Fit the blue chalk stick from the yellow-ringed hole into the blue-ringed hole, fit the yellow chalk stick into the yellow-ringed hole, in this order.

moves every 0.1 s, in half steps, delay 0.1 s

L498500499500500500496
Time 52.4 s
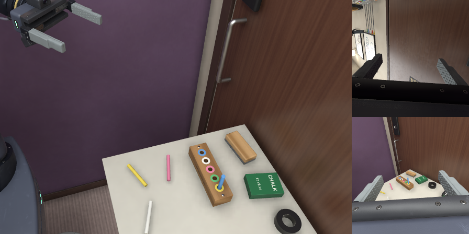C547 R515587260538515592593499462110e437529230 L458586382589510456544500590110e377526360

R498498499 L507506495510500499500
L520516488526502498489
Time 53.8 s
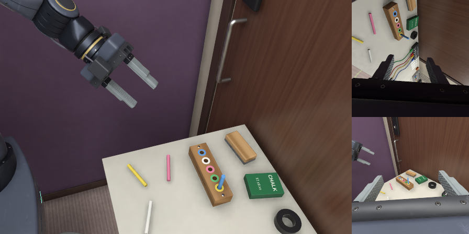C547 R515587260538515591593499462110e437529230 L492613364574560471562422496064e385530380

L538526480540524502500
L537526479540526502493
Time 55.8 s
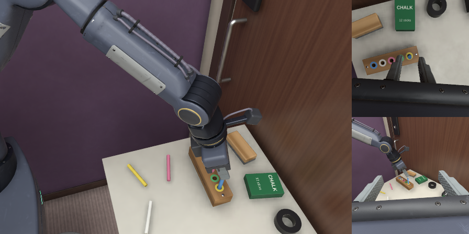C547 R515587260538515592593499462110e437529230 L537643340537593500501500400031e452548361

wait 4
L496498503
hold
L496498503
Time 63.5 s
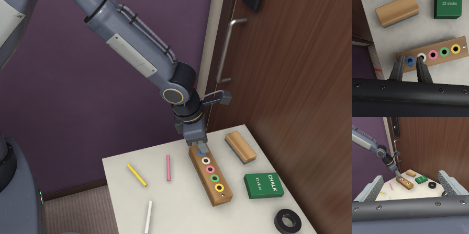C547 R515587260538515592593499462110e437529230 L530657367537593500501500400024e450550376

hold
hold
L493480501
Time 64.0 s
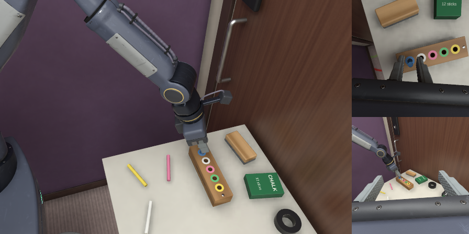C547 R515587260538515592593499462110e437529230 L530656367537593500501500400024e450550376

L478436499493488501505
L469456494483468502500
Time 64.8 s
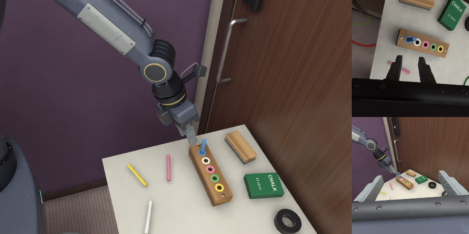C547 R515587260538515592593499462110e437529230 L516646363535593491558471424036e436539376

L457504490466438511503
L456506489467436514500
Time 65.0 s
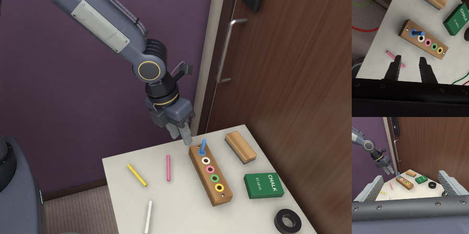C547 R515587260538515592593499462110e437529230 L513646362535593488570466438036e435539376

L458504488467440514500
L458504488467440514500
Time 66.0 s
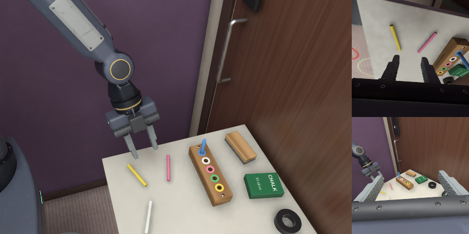C547 R515587260538515592593499462110e437529230 L490653356529591471586488550043e428536378

L470526492488478509500
L484514496494488503500
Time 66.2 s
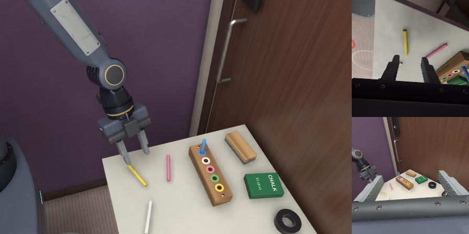C547 R515587260538515592593499462110e437529230 L485658355528591469578497562043e430538381

L491506500
hold
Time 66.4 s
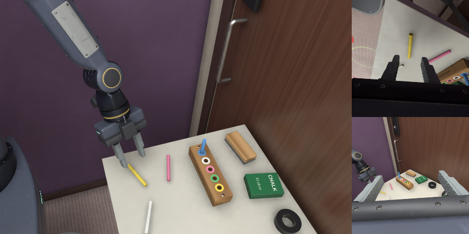C547 R515587260538515592593499462110e437529230 L484660355529590468576499565043e430539383

hold
hold
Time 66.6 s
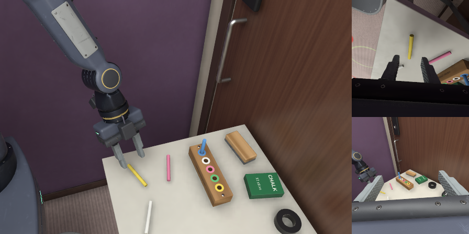C547 R515587260538515592593499462110e437529230 L483660355528590468576499565043e430539383

hold
hold
L501500498
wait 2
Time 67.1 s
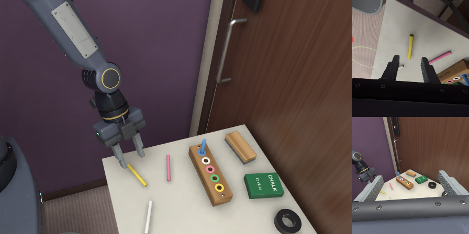C547 R515587260538515592593499462110e437529230 L484660354528590468576499565043e430539383

L497498501
hold
L497502501499500502495
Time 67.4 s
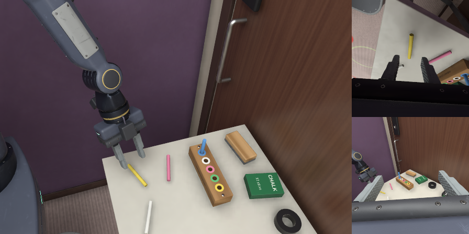C547 R515587260538515592593499462110e437529230 L484660354528590468576499565043e430539383

L497516501
L497530501501498503500
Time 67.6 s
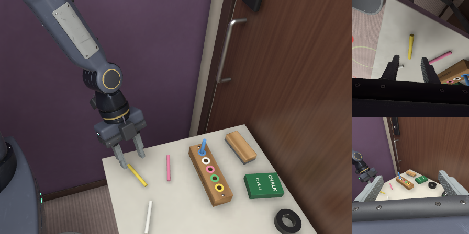C547 R515587260538515592593499462110e437529230 L484661354528590467576500565040e431539383

L497540501502498501495
L497540501500500500495
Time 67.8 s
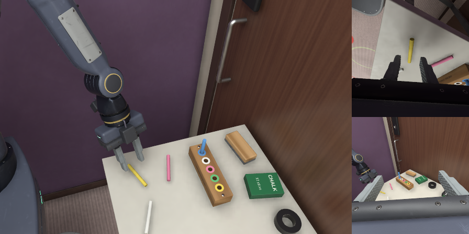C547 R515587260538515592593499462110e437529230 L484665354527591468576500565035e435542385

L495536502500500500495
L497528501500500500495
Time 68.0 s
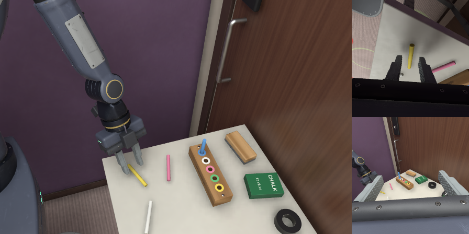C547 R515587260538515592593499462110e437529230 L483670355527591468576501565030e437545388

L498516499500500500496
hold
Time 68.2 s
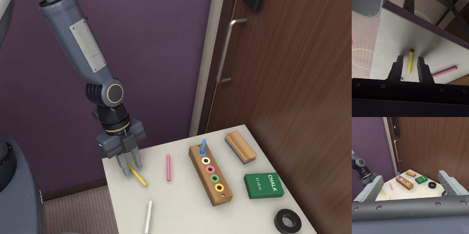C547 R515587260538515592593499462110e437529230 L483671354527591468576501565026e438547388

hold
L497498501500500500495
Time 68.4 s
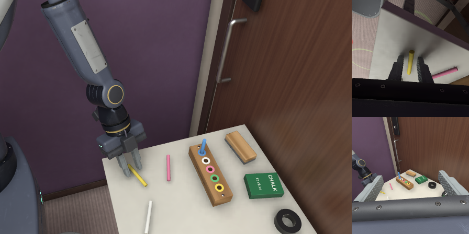C547 R515587260538515592593499462110e437529230 L483672354527591468576501565026e439547389

hold
L497498501500500500495
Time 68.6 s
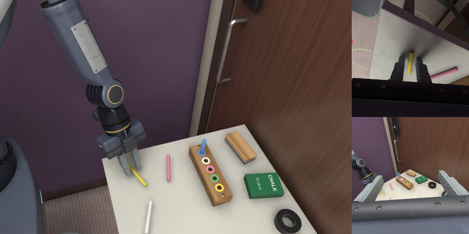C547 R515587260538515592593499462110e437529230 L483672354527591468576501565021e439547389

hold
L498498499500500500495
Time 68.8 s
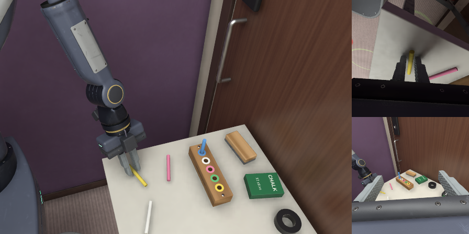C547 R515587260538515592593499462110e437529230 L483672355527591468576501565016e439547389

hold
L500500500499500497497
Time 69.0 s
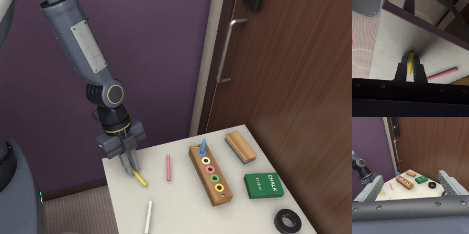C547 R515587260538515592593499462110e437529230 L483672354527591468576501565011e439547389

hold
L497500501500500500497
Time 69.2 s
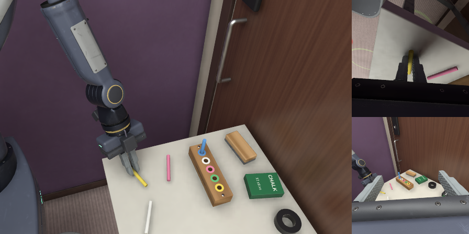C547 R515587260538515592593499462110e437529230 L483672354528591468576500565009e439547389

hold
hold
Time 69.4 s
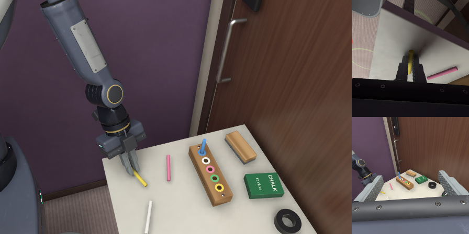C547 R515587260538515592593499462110e437529230 L483672354527591468576500565008e439547389

hold
L499482502501502498500
L499462502504508493500
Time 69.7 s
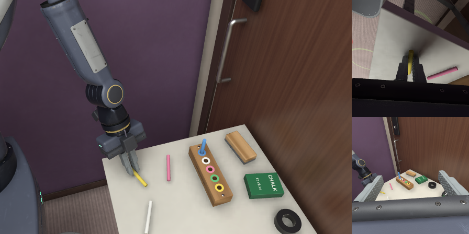C547 R515587260538515592593499462110e437529230 L483671354527591468576500565008e438547389

L505440498508516486500
L512434495513526480500
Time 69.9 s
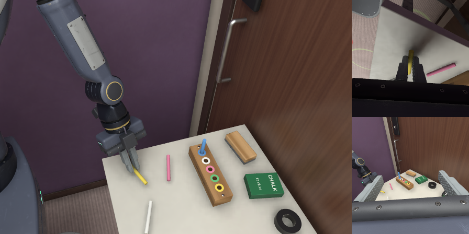C547 R515587260538515592593499462110e437529230 L484668355528590468577498564008e436544388

L526438494520538472500
L537452491525546464500
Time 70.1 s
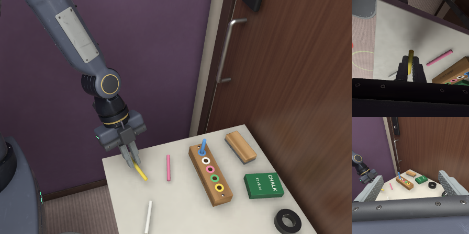C547 R515587260538514592593499462110e437529230 L485660354533590470583487554008e429538384

L545462489530550459500
L545468489533550461500
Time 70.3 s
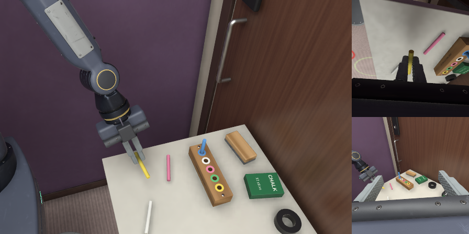C547 R515587259538515592593499462110e437529230 L489656353538588472588475541008e427538384

L546468487536550460500
L546466487538550461500
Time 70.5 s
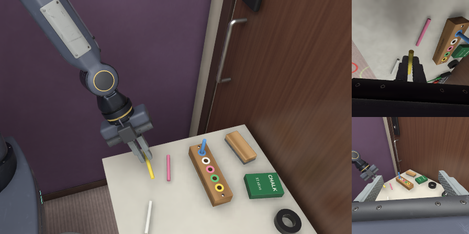C547 R515587260538515592593499462110e437529230 L494653352546585474589459521008e427538384

L544468488539546462500
L546470487541544463500
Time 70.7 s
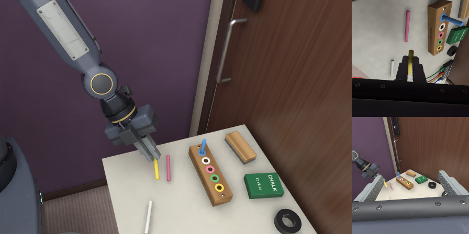C547 R515587260538515592593499462110e437529230 L499649351553582477584445498008e427537383

L545474486543544464500
L546478487546542466500e524496454
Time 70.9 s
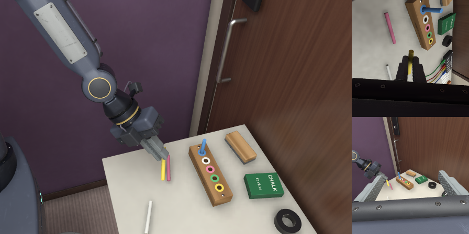C547 R515587260538515592593499462110e437529230 L505646349562576480570435471008e429537379

L546484487549540465500e531498444
L547488485549540465500e536502440
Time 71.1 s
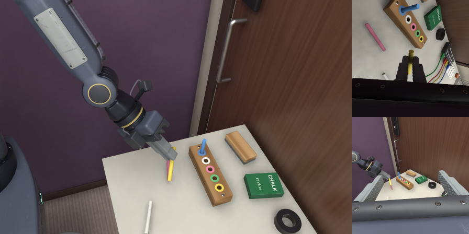C547 R515587260538515591593499462110e437529230 L509644348566573482560434454008e430536376

L549492486551538466500e540508436
L552496485554536468500e546514430
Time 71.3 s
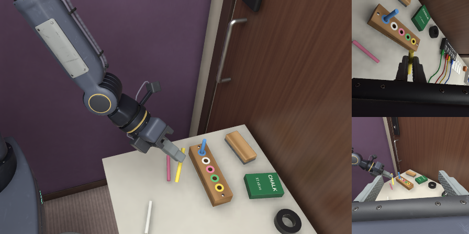C547 R515587260538515591593499462110e437529230 L515643346574565484540439431008e436537367

L552500485557534468500e547518423
L552500485557532468500
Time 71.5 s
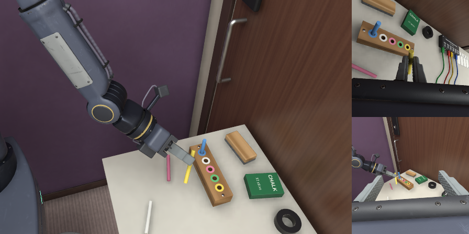C547 R515587260538515591593499462110e437529230 L519643345578561486527447419008e438538363

L549500486558530470500
L549500486558526470500
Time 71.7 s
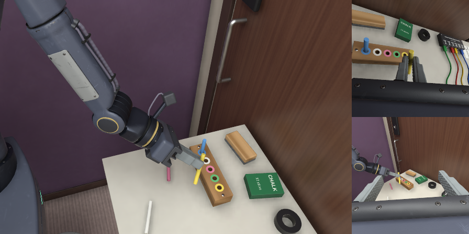C547 R515587260538515591593499462110e437529230 L526643343584553489508468406008e445542351

L545510489548520476500
L539522492534514484500
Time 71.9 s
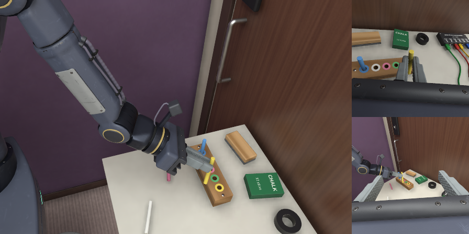C547 R515587260538515591593499462110e437529230 L530643342587548491499482402008e447544347

L529526498518506492500
L519524499
